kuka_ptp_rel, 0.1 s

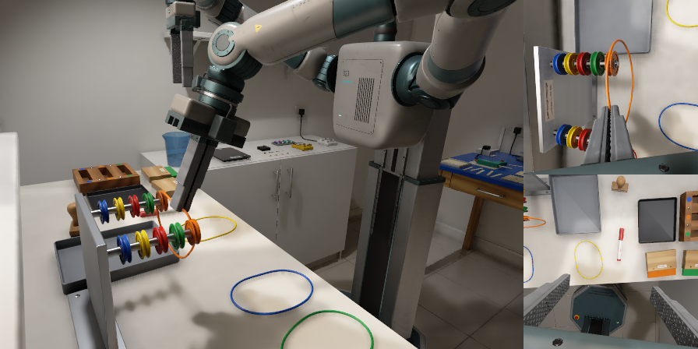R joints 117 13 -97 75 -65 96 -118, 643 -26 368, 0 0 -100, 0 -100 0, 128. L joints -59 137 49 100 91 -56 -16, 712 319 189, 36 2 -93, -87 -34 -35, 2. Torso joints 726. Camera 798 847 413, -38 -87 -31, -92 39 4

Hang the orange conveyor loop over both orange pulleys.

R: PTP_REL {A1 -0.05, A2 0.05, A3 -0.02, A4 0.11, A5 -0.03, A6 -0.07, A7 0.04}
L: PTP_REL {A1 1.34, A2 -2.76, A3 -1.56, A4 0.70, A5 1.77, A6 3.51, A7 -2.04}
L: GRIP(0.0)
